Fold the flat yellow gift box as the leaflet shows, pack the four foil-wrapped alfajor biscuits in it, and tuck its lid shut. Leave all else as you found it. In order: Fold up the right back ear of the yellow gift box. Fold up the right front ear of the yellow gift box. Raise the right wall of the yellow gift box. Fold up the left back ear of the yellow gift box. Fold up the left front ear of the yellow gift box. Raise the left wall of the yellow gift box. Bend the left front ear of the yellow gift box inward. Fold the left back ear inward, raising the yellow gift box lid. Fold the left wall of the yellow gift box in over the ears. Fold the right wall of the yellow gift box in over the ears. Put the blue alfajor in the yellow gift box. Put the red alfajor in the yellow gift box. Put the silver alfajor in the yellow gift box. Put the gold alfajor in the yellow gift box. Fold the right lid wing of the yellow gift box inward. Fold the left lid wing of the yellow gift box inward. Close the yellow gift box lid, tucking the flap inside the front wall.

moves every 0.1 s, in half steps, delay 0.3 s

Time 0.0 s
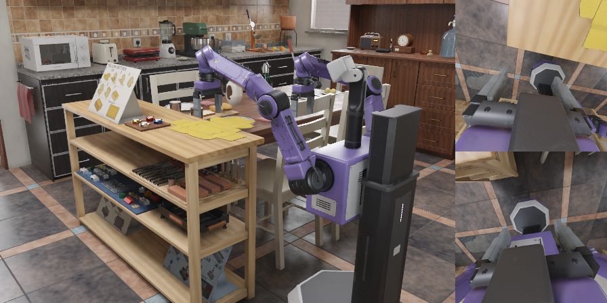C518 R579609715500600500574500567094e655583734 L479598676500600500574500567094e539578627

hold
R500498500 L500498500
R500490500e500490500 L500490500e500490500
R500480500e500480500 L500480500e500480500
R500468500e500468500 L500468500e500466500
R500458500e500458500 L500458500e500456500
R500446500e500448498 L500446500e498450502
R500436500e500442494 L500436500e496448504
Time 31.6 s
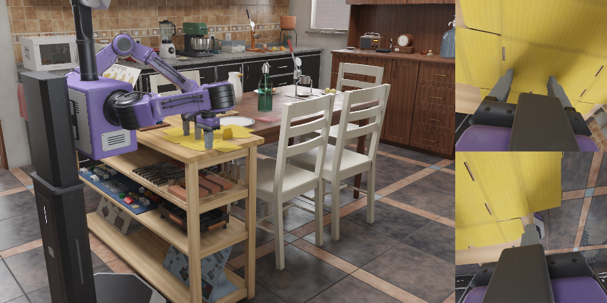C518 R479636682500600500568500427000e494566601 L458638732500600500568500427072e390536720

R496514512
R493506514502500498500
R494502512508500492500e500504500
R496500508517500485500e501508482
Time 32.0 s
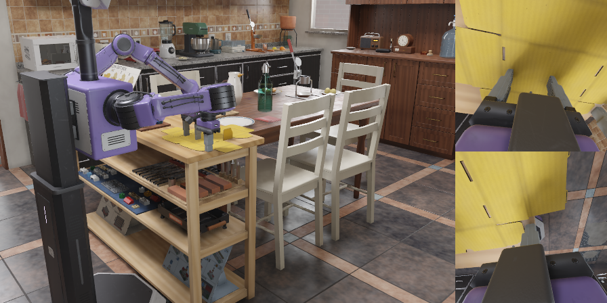C518 R479639683500600500569500427000e494567602 L458638732500600500568500427072e390536720

R498498504525500481500e502512460
R498496504533500483500
R498494506538498497500
R496490506542496512500
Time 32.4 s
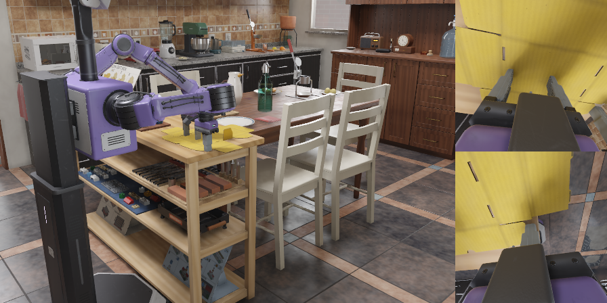C518 R478639684505600505568500427000e494567602 L458638732500600500568500427072e390536720

R494486508541496524500
R492480510539494530500
R489476514533494531500
R485474517525494531500
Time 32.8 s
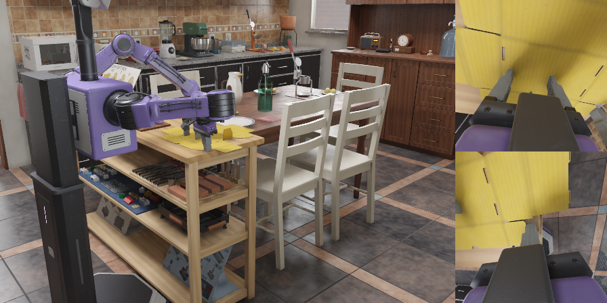C518 R478638685507596526569514429000e494570592 L458638732500600500568500427072e390536720

R481474525513496527500
R475478531503496520500
R468486539492498510500e512492553
R462496545484498503500e515486575
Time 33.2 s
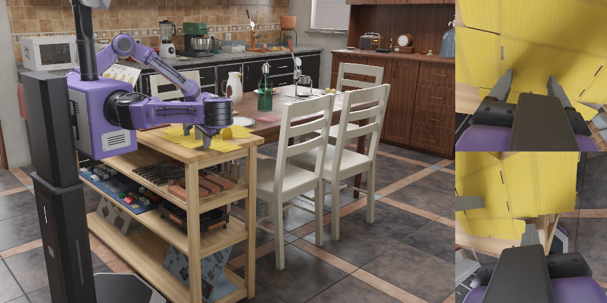C518 R476634686490590542567537436000e492574581 L458638731500600500568500427072e390536720

R460508546476498501500e517488587
R466506541474498503500e510480592
R471512535470498501500e506480596
R473518533466498499500e500476602
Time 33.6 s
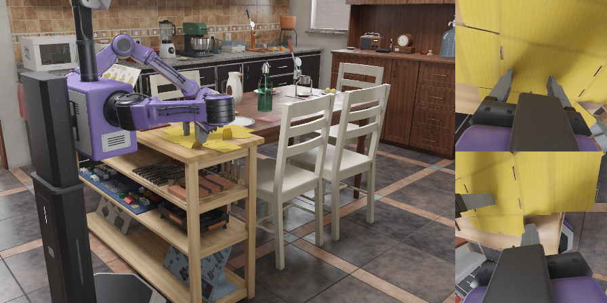C518 R471631692484591538566539435000e493573587 L458638731500600500568500427072e390536720

R475522533464498491500
R475528531465500481500
R477528529469500477500
R479528525475500477500
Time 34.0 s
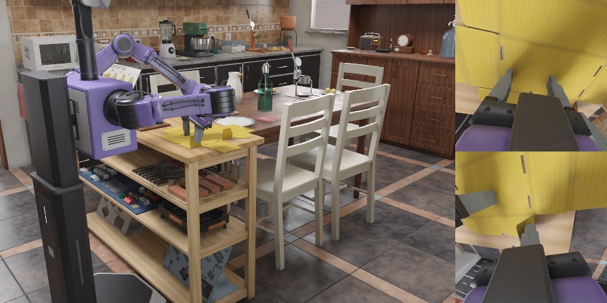C518 R466633697484596521566527430000e494569602 L458638731500600500568500427072e390535720

R487520518485500485500
R496506512
R510466512e496486502
R527426517e496474490
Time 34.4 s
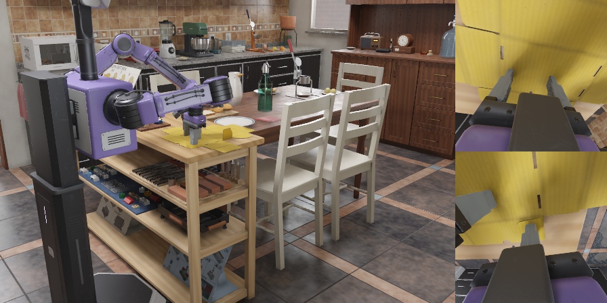C518 R462637701497600503568505427000e490564622 L458638731500600500568500427072e390535720

R562410510500500500500e499470478
R592422494498500498500e503478468
R615462472496500496500
R624496455494500496500
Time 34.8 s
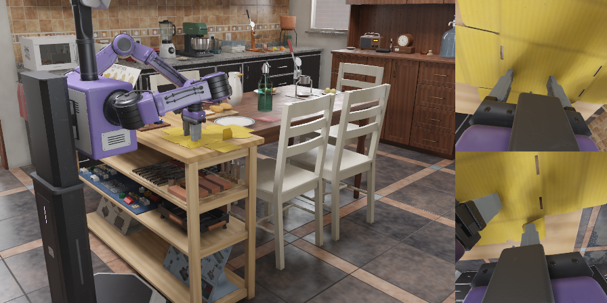C518 R464631703498600503568504427000e489562623 L458638731500600500568500427072e390535720

R622526441e518526439
R617542430
R613550424
R609552424
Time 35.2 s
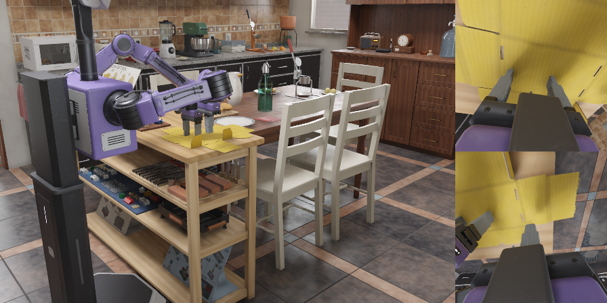C518 R484625698499600501569501427000e491560614 L458638731500600500568500427072e390536720

R595548434e508534442
R578538447
R549524466
hold
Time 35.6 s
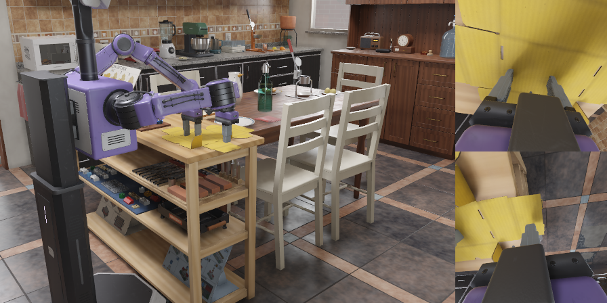C518 R500632687500600500569501427000e493565606 L458638731500600500568500427072e390535720

hold
hold
R502502502
hold
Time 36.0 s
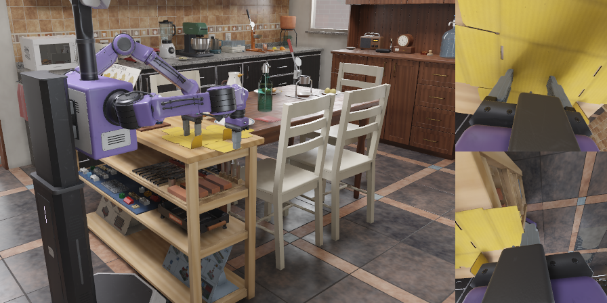C518 R508636681500600500569500427000e494568600 L458638731500600500568500427072e390535720

R500508502
R494518504500502500500
R492526506
R490528506
R492522508500502500500
R490512510
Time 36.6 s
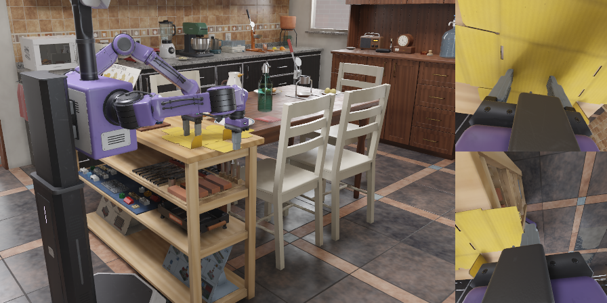C518 R507638681500600500568500427000e494569600 L458638731500600500568500427072e390535720

R492504510504500496500
R496496508511500486500
R500492504519500485500
R498488504526500489500
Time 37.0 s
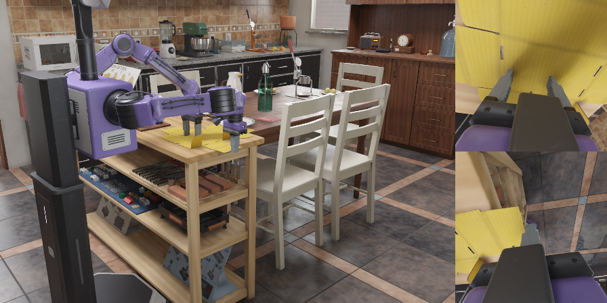C518 R505640683500600500568500426000e494569601 L458638731500600500568500427072e390535720

R498488504530498501500e496522442
R498490506533498515500e494526440
R498490506535498527500e492528440
R498488506535496535500e492524450
